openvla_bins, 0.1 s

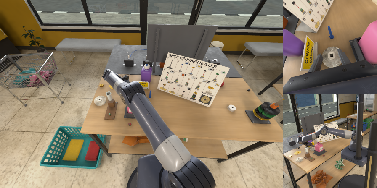R -51 -31 896, 74 41 54, 5 76 -65, 52. Base. Head 2 50. Camera 733, 0 -65 -76

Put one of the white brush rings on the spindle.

128 128 128 128 128 128 122 128 128 128 128 128
